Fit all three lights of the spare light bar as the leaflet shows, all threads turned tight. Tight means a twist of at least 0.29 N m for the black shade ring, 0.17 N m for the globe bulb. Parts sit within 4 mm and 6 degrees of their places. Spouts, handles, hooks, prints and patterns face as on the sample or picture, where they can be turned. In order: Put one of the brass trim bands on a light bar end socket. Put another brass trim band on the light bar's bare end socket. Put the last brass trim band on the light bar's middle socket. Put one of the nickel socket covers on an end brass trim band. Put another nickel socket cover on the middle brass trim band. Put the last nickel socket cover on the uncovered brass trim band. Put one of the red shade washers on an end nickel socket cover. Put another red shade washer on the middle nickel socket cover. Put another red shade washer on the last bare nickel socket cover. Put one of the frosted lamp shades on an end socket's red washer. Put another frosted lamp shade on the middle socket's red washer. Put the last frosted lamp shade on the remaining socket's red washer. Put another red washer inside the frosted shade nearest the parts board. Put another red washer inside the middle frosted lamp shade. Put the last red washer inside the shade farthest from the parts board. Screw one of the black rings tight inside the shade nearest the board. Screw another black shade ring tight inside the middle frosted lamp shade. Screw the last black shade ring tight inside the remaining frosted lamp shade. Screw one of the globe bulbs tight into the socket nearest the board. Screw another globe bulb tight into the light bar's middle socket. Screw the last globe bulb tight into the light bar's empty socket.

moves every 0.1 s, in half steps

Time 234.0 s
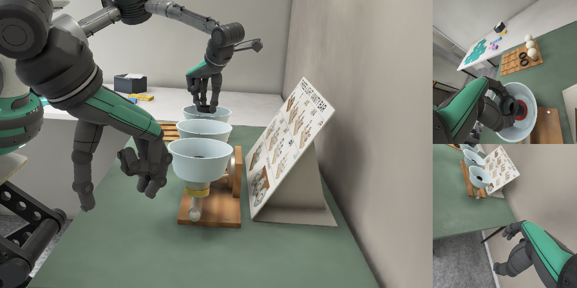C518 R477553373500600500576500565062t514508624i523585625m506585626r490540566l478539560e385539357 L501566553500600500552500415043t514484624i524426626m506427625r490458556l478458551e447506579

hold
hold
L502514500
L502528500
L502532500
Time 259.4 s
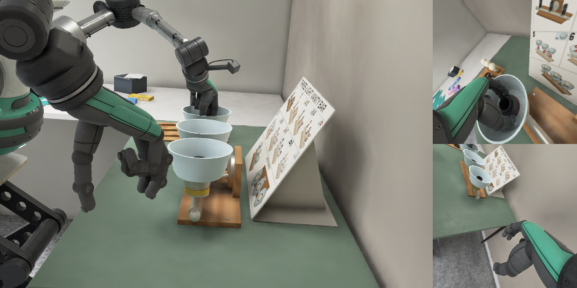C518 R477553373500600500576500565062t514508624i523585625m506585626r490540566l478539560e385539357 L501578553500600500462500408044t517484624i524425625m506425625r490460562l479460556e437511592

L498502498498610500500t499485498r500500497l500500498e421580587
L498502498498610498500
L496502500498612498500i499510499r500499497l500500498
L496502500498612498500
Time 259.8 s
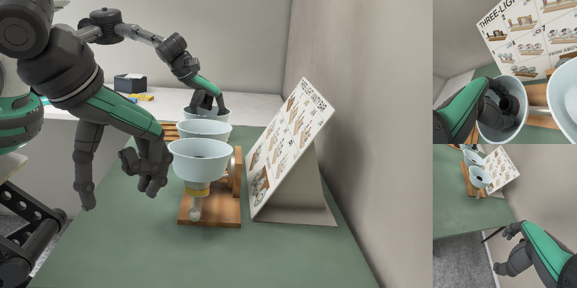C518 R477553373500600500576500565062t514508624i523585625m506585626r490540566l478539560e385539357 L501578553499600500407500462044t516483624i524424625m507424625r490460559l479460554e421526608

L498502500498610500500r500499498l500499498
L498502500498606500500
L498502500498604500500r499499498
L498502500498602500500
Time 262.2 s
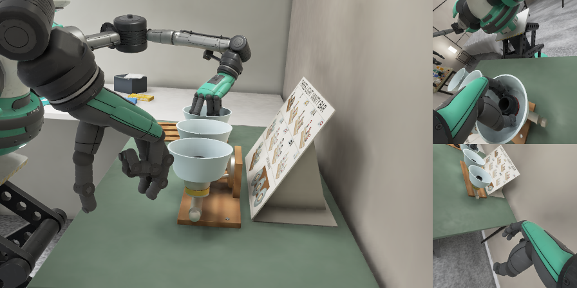C518 R477554373500600500576500565062t514508624i523585625m506585626r490540566l478539560e385539357 L501578553500600500567500575043t517484625i524426625m506426625r490457556l478458551e443528594

hold
L498502500500508500500
L498502500500544500500
L498502500500578500500e540488456
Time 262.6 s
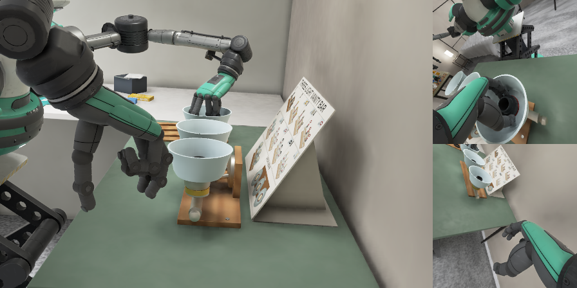C518 R477553373500600500576500565062t514508624i523585625m506585626r490540566l478539560e385539357 L501578553501600500576500565043t516484625i524426625m505426625r490457556l478458551e445528593

L498502500500562502500
L498502500500526500500
L498502502500506500500t498475494m500511497
hold
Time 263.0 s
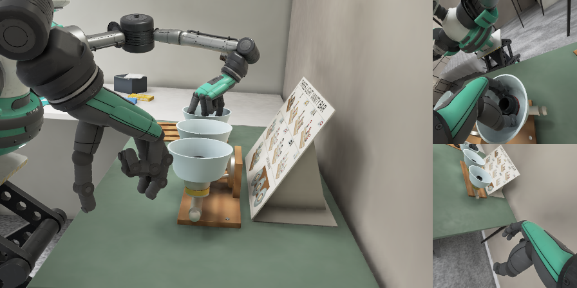C518 R477553373500600500576500565062t514508624i523585625m506585626r490540566l478539560e385539357 L501578553500600500591500542043t518484625i524426625m505426625r490457556l478458551e449527588

hold
L498502500500544500500
L498502502500582500500e523474463
L498500502500566500500t495475494
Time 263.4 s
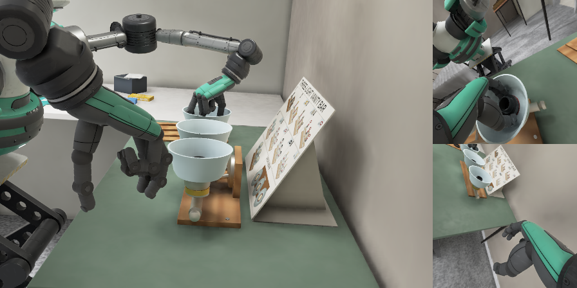C518 R477553373500600500576500565062t514508624i523585625m506585626r490540566l478539560e385539357 L501578553500600499599500516043t520484624i523425625m505427625r490457556l478458551e451525584

L498500504502528500500
Lt488476494i500514497m502508497
hold
hold
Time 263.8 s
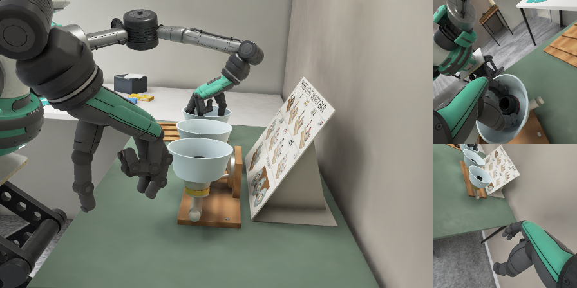C518 R477553373500600500576500565062t514508624i523585625m506585626r490540566l478539560e385539357 L501578553500600500600500504042t520484624i523425625m504427625r490457556l478458551e452524583

hold
L498502504500510500500t489476494m502510497e500490496
L498502502500546500500e505466480
L498500502500578500500e507456470
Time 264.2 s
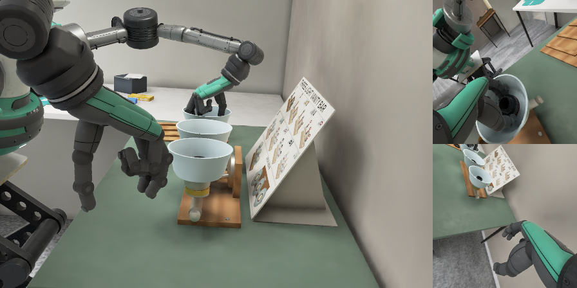C518 R477553373500600500576500565062t514508624i523585625m506585626r490540566l478539560e385539357 L501578552500600499600500493042t517483624i524425625m505427625r490457556l478458551e453521581

L498500504502564500500
L500500508502530500500
L502502512500510498500t486476494i500516497m502506497
L500502510500506498500
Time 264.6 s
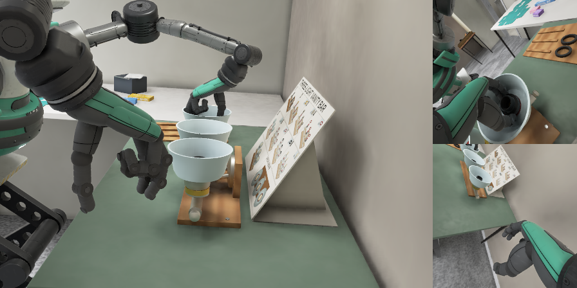C518 R477553373500600500576500565062t514508624i523585625m506585626r490540566l478539560e385539357 L501578552499600500594501467042t518483624i523424625m505428625r490457556l478458551e453518579

hold
hold
hold
hold
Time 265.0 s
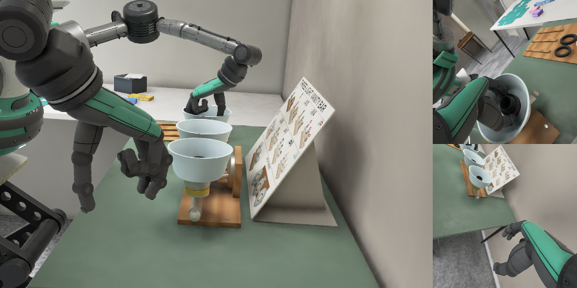C518 R477554373500600500576500565062t514508624i523585625m506585626r490540566l478539560e385539357 L501578552499600500594500466042t517483624i523424625m505428625r490457556l478458551e453518579

L500500508500502498500t494483496i500511498m501506498
L500500508500500498500t497494499i500504499m500502499
L500502508502498498500t500501500i500499500m500499500
L500500508502496498500t500501500i500499500m500499500
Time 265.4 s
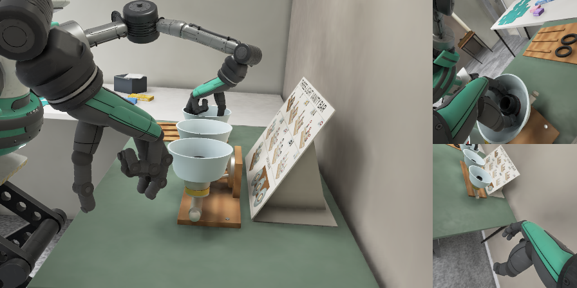C518 R477553373500600500576500565062t514508624i523585625m506585626r490540566l478539560e385539357 L501578552499600500595500468044t517484624i523423625m505428625r490457556l478458551e453518579

L500488506502488498500t500501500i500498500m501498500e496486498
L500478506500476498500t500502500i500498500m501497500e494480498
L500480504500442498500t500504500i500496500m501494499r500501501l500501501e488488508
L500494502500408500500t499502500i501498500m501493499r500500503l500500503e485502521
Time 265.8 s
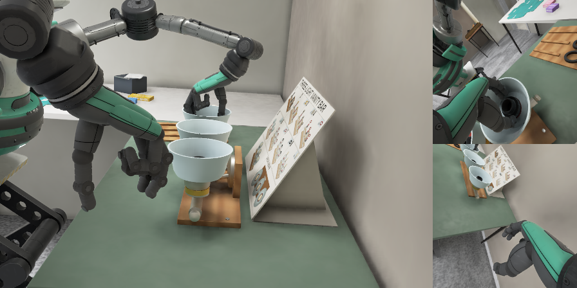C518 R477553373500600500576500565062t514508624i523585625m506585626r490540566l478539560e385539357 L501575553500600500598500480049t517486624i523421625m505425626r490457556l478458551e452516579

L502500500500388500500m500495500r500500504l500501503
L502502500500384500500m500498500r500501503l501502506e464526559
L500498500500384498500t499499500r501503504e447532574
L498498502500384500500r500502504l500500503
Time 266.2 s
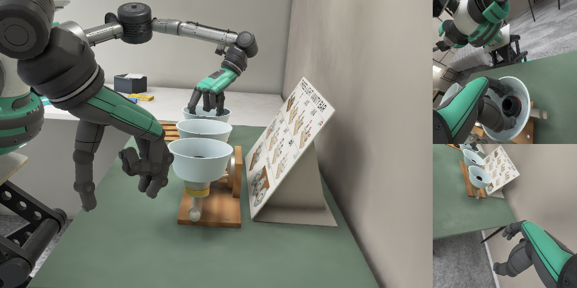C518 R477553373500600500576500565062t514508624i523585625m506585626r490540566l478539560e385538357 L501574553500600501578499563054t516488624i524419625m506419625r490459561l478461557e445520590

L498502502500384500500r500501504l500500502e423534577
L502498500500384498500r500500502
L500500500500382498500r500500502
L498498500498384498500e404516552
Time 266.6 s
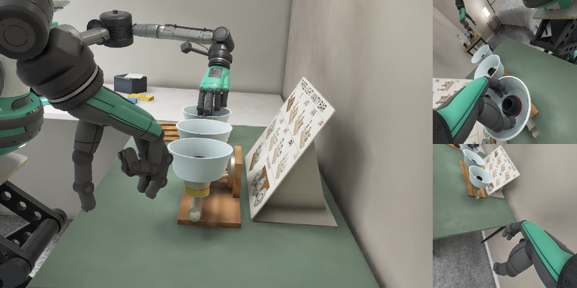C518 R477553373500600500576500565062t514508624i523585625m506585626r490540566l478539560e385539357 L501574553499600501506499600053t515487624i524419625m506419625r490460565l478461559e429527604

L498498500498386498500
L500498498500394498500l501500500
L502500496498430498500
L502500498498470498500
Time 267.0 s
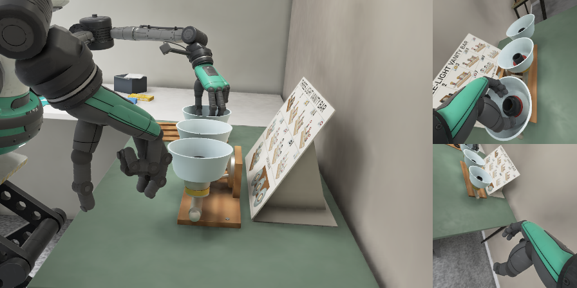C518 R477553373500600500576500565062t514508624i523585625m506585626r490540566l478539560e385538357 L501574553500600500441500581053t515487624i524419625m506419625r490460566l479461559e414531610

hold
L500502500
L498504498t500498500i500502500m500502500
L500518498500502500500t500495500i500505500m500505500
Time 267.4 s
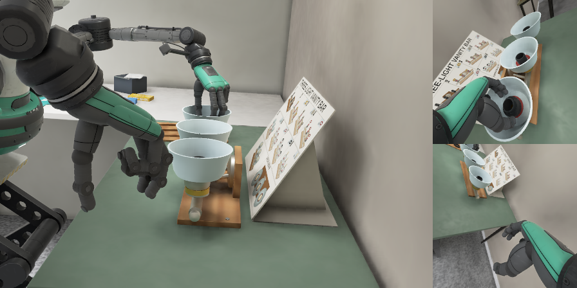C518 R477553373500600500576500565062t514508624i523585625m506585626r490540566l478539560e385538357 L501574553500600500438500579053t515487624i524420625m506419625r490460566l479461559e414531611

L500532496500504500500t500495500i500505500
L502528498500506500500t500496500i500505500m501505500
L500514498500508500500t500501500i500505500m501505500
L500508500500512500500t500497500i500501500m500501500
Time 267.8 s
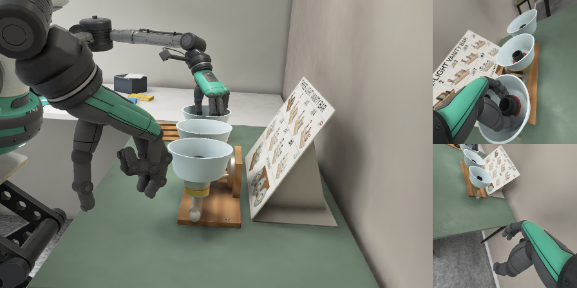C518 R477553373500600500576500565062t514508624i523585625m506585626r490540566l478539560e385538357 L502578553500600500441500581046t515486624i524425625m507425625r490460566l479461559e415531611

L500506500500520500500t500486498i499504499m500504499r500499498l500500499
L500504500500534500500t500476496i499508499m500507498r500500497l500500497
L500504500500550500500t499474494i499511498m500509497r500500497
L500504498500560500500i499512498r500500497l501499497
